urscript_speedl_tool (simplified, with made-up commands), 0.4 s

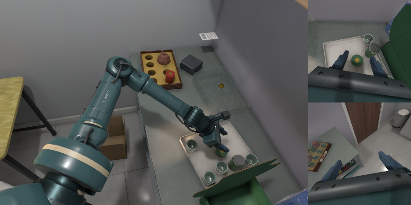R 22 546 -492, 74 63 -23, -30 -1 -95, 110. L 301 720 365, 72 69 -9, -12 0 -99, 65. Base. Camera 1479, 2 79 61, 100 -2 0

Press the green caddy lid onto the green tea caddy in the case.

right: speedl(in_tool([0.000, 0.000, 0.000, 0.00, 0.00, 0.00]), a=5)
right: rq_move(0)
left: speedl(in_tool([-0.014, 0.002, 0.025, -0.02, 0.02, 0.01]), a=5)
left: rq_move(105)
set_base([0.000, 0.000, 0.000])
